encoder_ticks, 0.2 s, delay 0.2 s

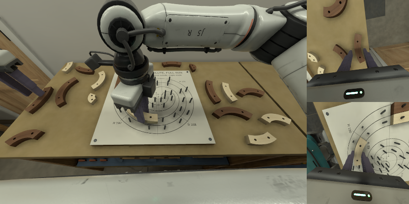R joints 100 7 -84 105 -77 97 -150, 325 26 54, -2 -4 -100, 93 -36 0, 29. L joints 126 71 -122 87 -79 93 9, 446 481 53, 0 0 -100, 6 100 0, 44. Torso joints 285. Base. Head -2 53. Camera 144 -3 366, 60 -2 -80, -4 -100 0
3186,2132,1092,3242,1172,3146,340,29,3487,2858,660,3037,1148,3111,2155,44,285,0,0,2048,2025,2651

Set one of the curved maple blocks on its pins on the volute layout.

3169,2133,1075,3251,1151,3132,343,44,3486,2858,659,3037,1148,3111,2155,44,285,0,0,2048,2025,2650
